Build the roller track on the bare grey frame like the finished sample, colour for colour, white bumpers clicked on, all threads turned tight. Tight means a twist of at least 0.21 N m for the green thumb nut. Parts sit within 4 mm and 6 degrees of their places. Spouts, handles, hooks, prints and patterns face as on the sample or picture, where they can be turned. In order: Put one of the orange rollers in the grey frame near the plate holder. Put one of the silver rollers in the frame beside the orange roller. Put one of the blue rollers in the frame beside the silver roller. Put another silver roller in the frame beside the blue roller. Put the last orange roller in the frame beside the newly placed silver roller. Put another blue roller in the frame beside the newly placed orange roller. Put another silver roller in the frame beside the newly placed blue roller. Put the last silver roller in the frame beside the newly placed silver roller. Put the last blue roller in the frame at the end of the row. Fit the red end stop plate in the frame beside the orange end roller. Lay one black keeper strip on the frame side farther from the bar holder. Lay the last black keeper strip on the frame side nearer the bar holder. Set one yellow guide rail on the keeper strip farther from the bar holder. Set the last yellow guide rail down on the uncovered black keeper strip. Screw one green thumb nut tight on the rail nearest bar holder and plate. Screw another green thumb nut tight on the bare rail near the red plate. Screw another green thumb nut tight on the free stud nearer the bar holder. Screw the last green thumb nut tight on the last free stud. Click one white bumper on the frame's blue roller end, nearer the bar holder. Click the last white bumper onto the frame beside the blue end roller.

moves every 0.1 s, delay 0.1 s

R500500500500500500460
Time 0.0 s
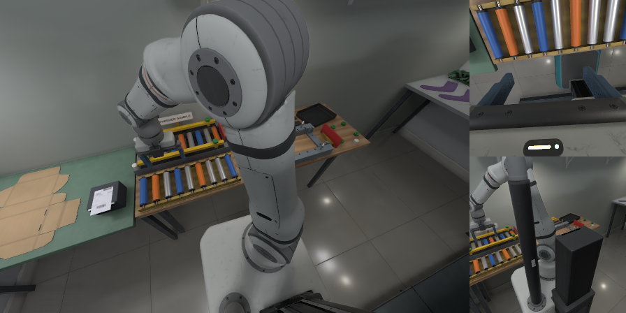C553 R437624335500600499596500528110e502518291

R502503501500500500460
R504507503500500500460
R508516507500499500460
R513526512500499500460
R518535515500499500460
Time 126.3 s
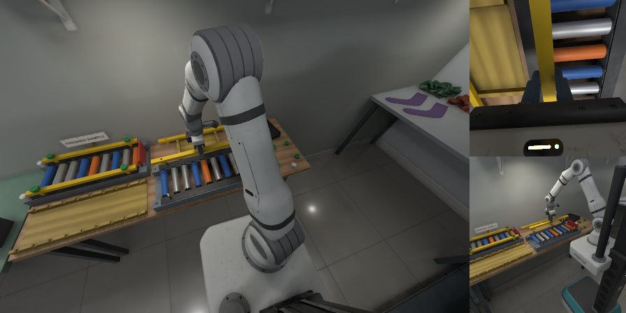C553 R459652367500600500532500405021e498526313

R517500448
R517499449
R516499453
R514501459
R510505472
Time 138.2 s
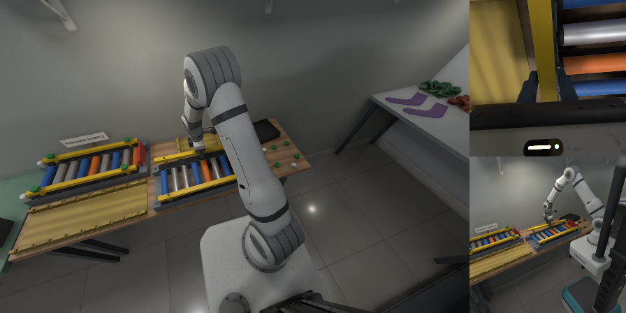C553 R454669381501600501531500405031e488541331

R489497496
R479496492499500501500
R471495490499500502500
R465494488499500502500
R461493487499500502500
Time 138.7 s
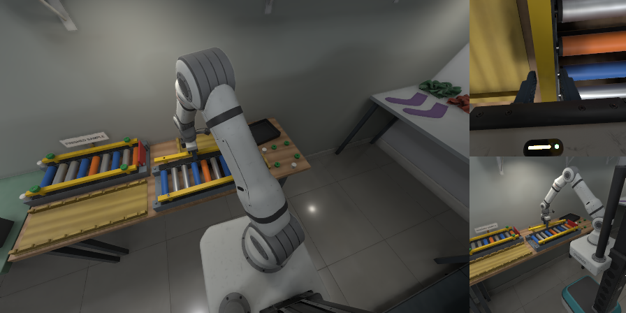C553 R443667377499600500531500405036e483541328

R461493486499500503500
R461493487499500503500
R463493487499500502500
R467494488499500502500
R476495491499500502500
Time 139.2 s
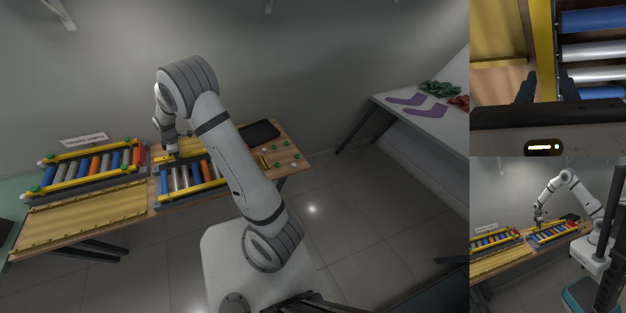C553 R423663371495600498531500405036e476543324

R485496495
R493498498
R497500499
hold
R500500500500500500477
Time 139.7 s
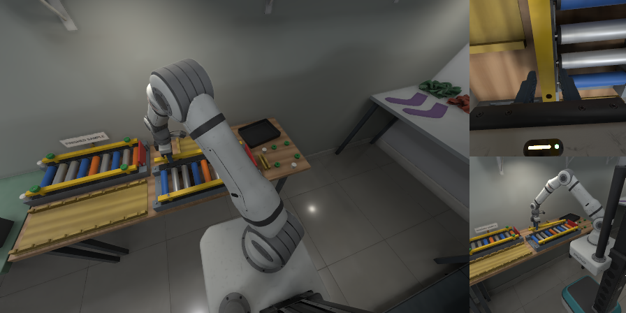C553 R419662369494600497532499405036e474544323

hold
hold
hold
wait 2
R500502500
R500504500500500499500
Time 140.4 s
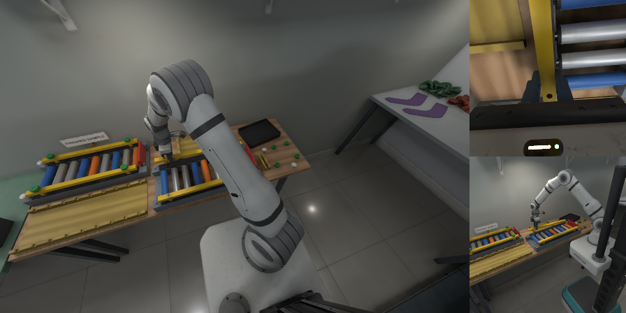C553 R419662369494600497532499405021e474544323

R500506500501500498500
R500507500501500497500
R500506499501500497500
R500505500501500497500
hold
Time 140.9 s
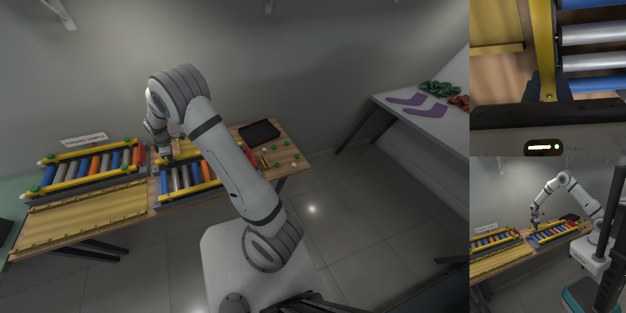C553 R419666369497600498532499405021e472546324

R500501500
hold
hold
R501502500
R501504500
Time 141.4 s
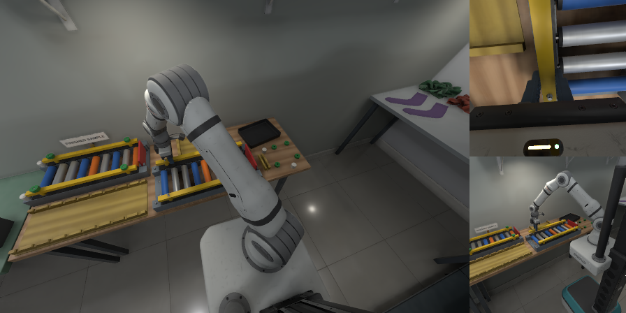C553 R419667369498600499532499405021e471547324

R501506500501500498500
R500506500501500498510
hold
hold
R500500500
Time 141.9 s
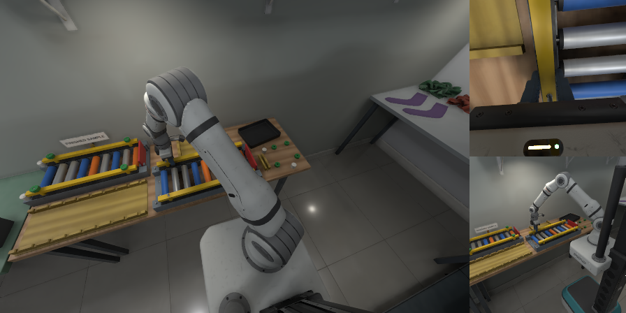C553 R419669369500600500532500405031e470548324

hold
hold
R500494500
R500485500
R501471500
R506463499500498500509
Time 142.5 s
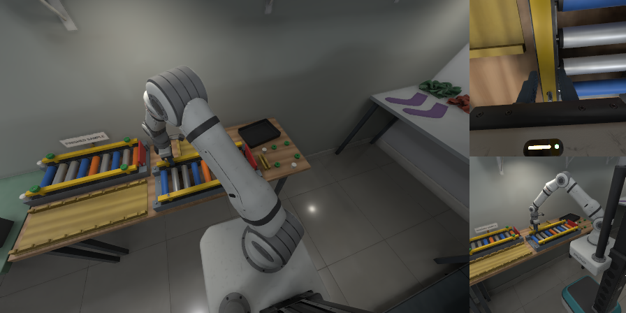C553 R419665369500600500532500405031e472545322

R523469500500492500500
R542483502500487500500
R554493503499484500500
R556498502499482500500
R556500502500482499500
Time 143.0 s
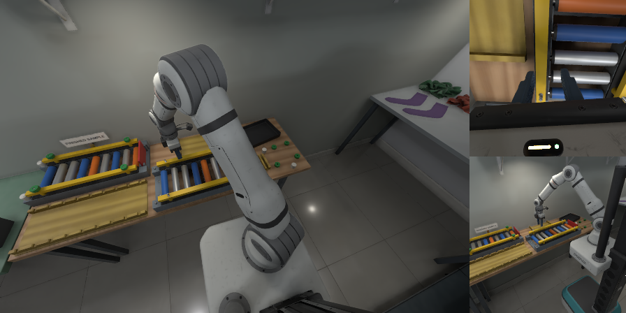C553 R437654370499600499550499413040e486534319

R556500502500482499500
R556499502500482499500
R556500502500482500500
R556500502500482500500
R556500502500482499500
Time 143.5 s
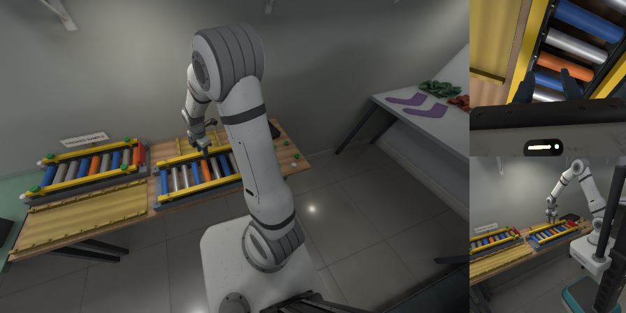C553 R466654371499600499575500434040e501528318

R556499502500482499500
R556500502500482499500
R556500503500482500500
R556500503500482499500
R556499503500482499500
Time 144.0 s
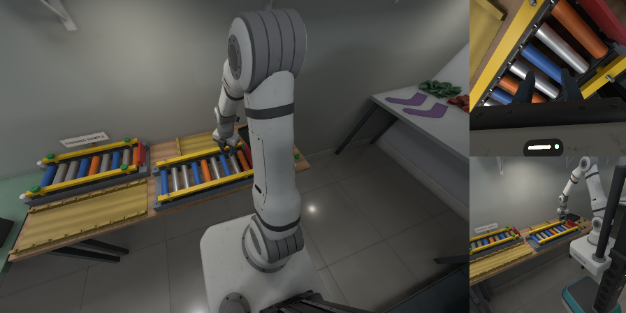C553 R495655373499600499592501462040e514524317

R556500502500482499500
R556500502500482500500
R556500502500482499500
R556499503501482499500
R556500503501482499500
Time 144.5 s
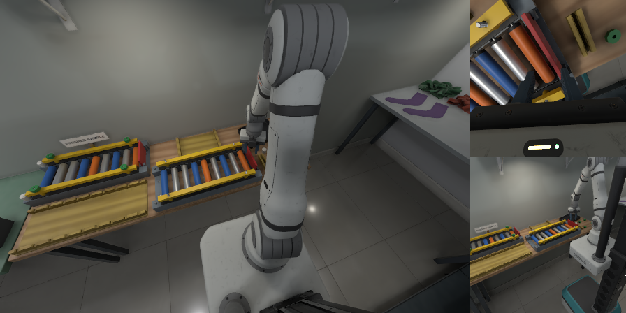C553 R521655374499600499600501490040e525524317

R557501503500482499500
R556505503500483499500
R550516503500484499500
R543529503500486499500
R529538503500491499500
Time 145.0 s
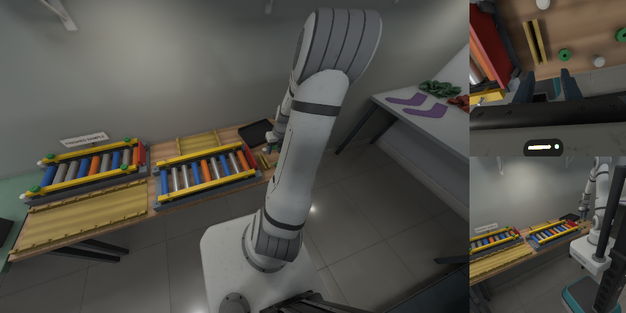C553 R552659375499600500597501524040e540528323

R515541502500495500500
R505533501
R501521500
R500509500
hold
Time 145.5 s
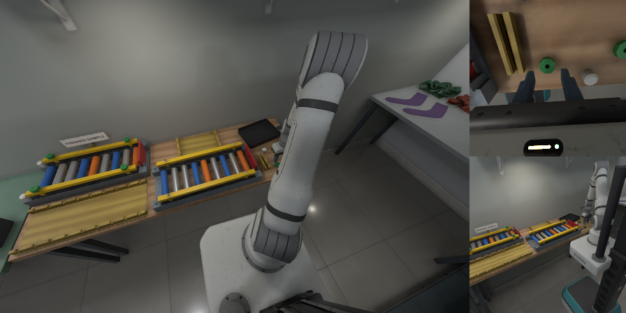C553 R558675376499600499595501530040e545536333

hold
R500505500
R500511500
R500517500500500499500
R500520501
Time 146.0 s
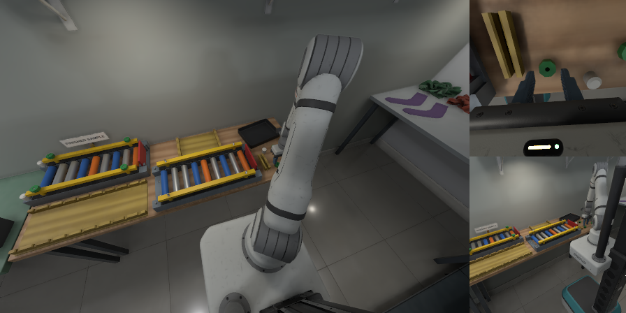C553 R558678376499600499595501530040e546537335

R499519500
R500514500500500500482
R500508500
hold
R500501500
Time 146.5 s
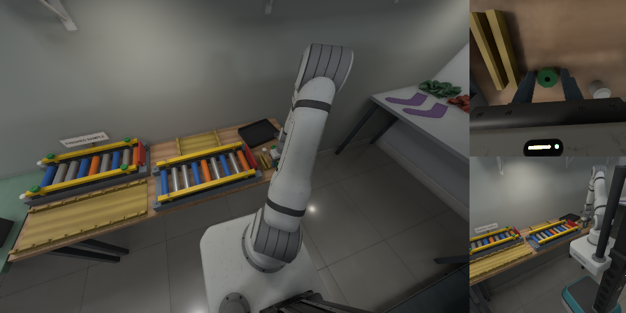C553 R558686376500600499595500530032e547542341

hold
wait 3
R500494499500500500490
R500487500
R500474500
R500463500
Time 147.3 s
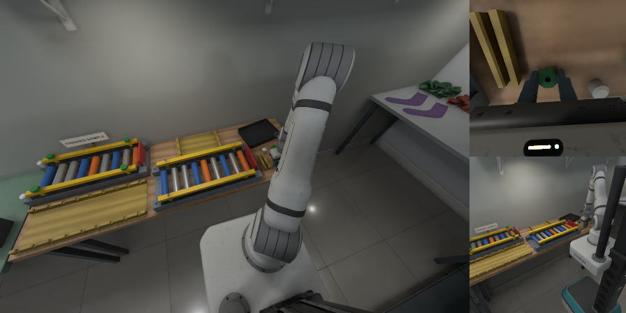C553 R558682376500600500595500530029e546539337

R497455501500499500500
R493451503500497500500
R482455507499493500500
R470463510499489500500
R459477514500485500500
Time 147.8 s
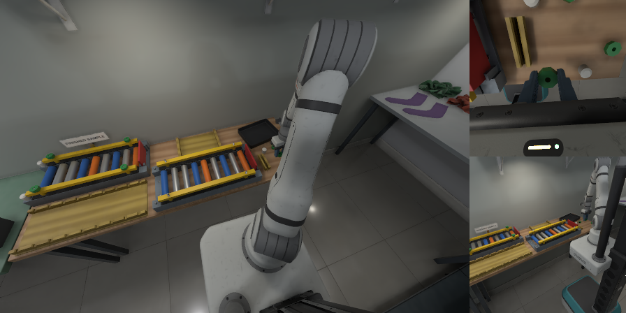C553 R554661377500600500594500535029e540528324

R453488516500483501500
R450496517500482501500
R450499517500482501500
R450500517500482501500
R450501517500482501500
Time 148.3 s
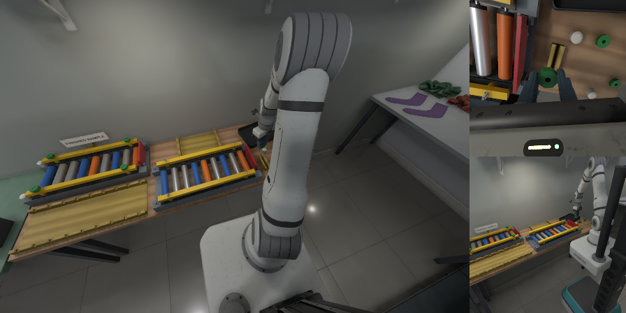C553 R528654386500600499577500564029e526528325

R450501517500482500500
R451501517500482500500
R455502516501484501500
R461505513500486501500
R473507509500490501500
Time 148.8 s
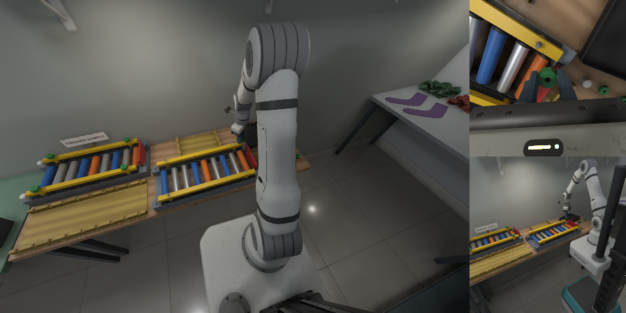C553 R503655394500600499553500585029e515532331

R485507505500495501500
R495504502
hold
hold
R500503499
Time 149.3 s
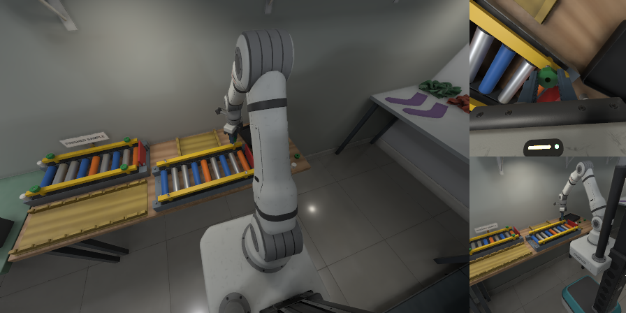C553 R497657396499600499547501588029e513534333

R500505499501499499500
R500507500
R500506500
R500506500
R500506500
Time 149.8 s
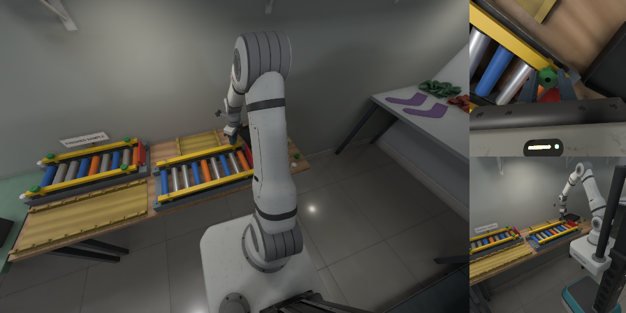C553 R497661396500600500547500588029e512535334

R500506500
R501506500
hold
hold
R501501500500523500500
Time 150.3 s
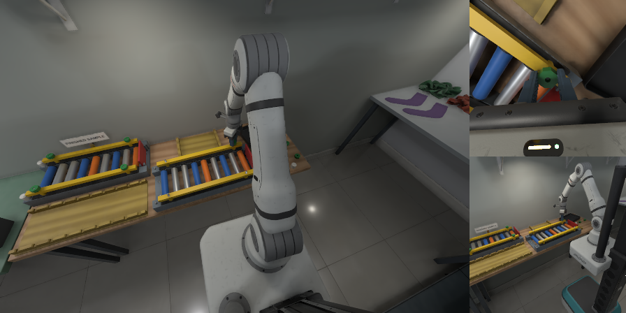C553 R497663396500600500547500588029e512536335

R501501500500546500500
R501501500500557500500
R501501500500558500500
R500501499500558500500
R500501499500557500500
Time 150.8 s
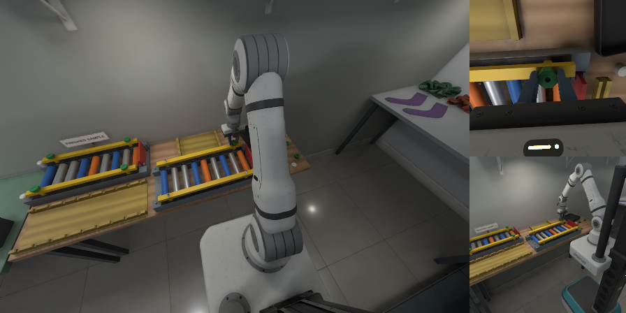C553 R497663396500600499599500515029e512536335

R500501499500557500500
R500501499501558500500
R500501499501558500500
R500501499501558500500
R500501500501558500500
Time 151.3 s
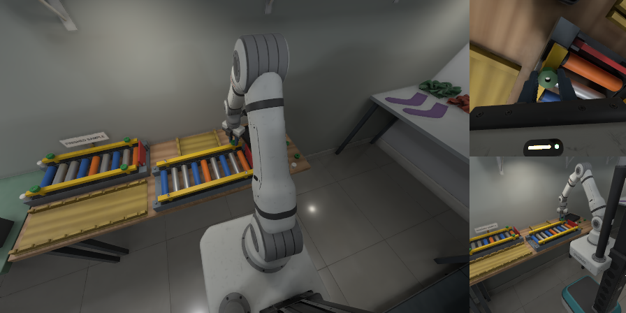C553 R497663396500600499564499423029e512536335

R500501500501558500500
R499501500501558500500
R499501500501558500500
R499501500501557500500
R499501500501557500500
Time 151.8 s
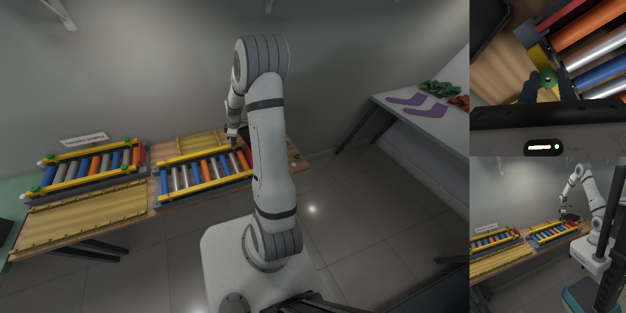C553 R497663396500600499466499406029e512536336

R499501500501558500500
R500501501501555499500
R500501501501538499500
R500501501501519499510
R500501501500507499508
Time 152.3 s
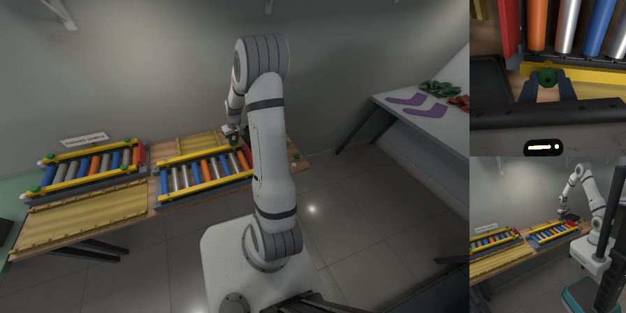C553 R497663396500600499411499455031e512536336

hold
hold
R500499499501496500500
R500499500501477500500
R500499500500456500500
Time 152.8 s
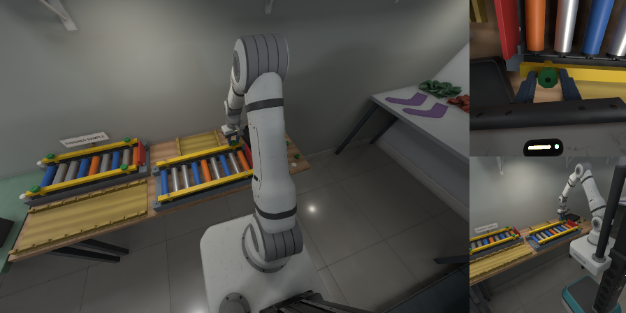C553 R497663396500600500416500445037e512536335

R500500500499445500500
R500500500500442500500
R500500500500442500500
R500500500500442500500
R500500500500443500500
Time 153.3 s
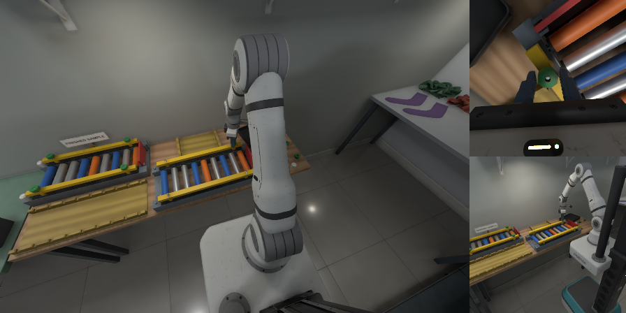C553 R497663396500600500493500400037e512536335

R500500500500443500500
R500499500500442500500
R500500500499442499500
R500500500499443499500
R500500500500443500500
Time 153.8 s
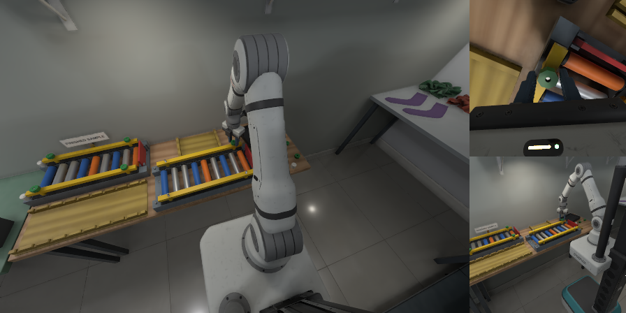C553 R497663396501600499588499453037e512537336

R501499500500442500500
R501499499500442500500
R500500500499442500500
R500500500500442500500
R500500500500443500500
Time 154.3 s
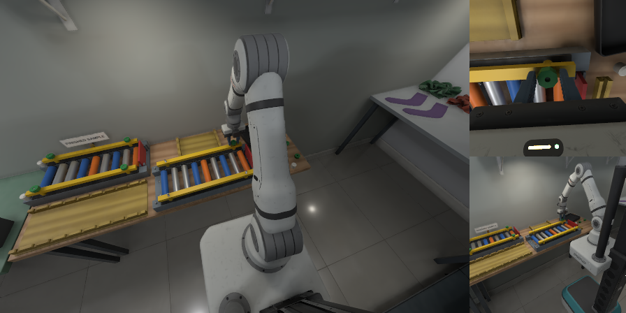C553 R497663396500600499585500553037e512536335

R500500499500443500500
R500500500500442500500
R500500500500442500500
R500500500500443499500
R500500500500443499500
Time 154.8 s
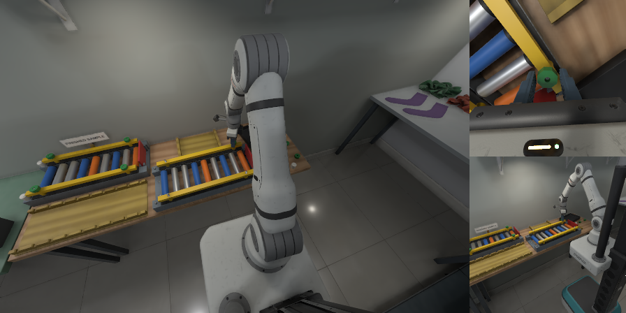C553 R497663396500600500497500600037e512536336

R500500500500442500500
R500499500500442500500
R500499500500442500500
R500500500500446500485
R500500500500463500500
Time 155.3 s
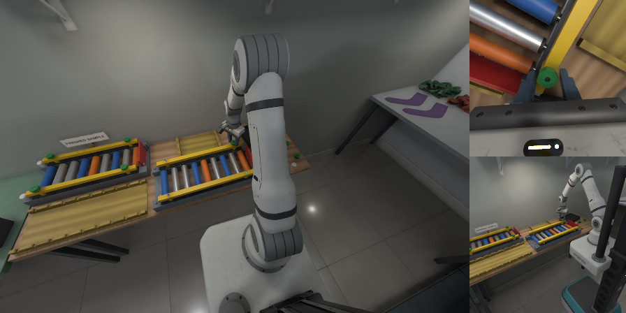C553 R497663396500600500413500549037e512536336

R500500500500481500500
R500500499500493500500
hold
R500500500
hold
R500500500500500500490
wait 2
R500500500500523500500
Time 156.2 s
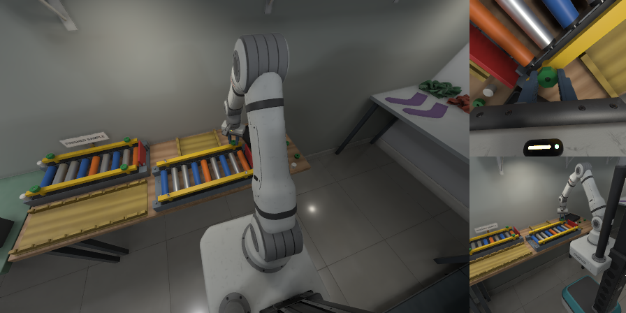C553 R497663396500600500406500533029e512536335

R500500500500547500500
R500500500500557500500
R500500500500557500500
R500500500500558500500
R500500500500558500500
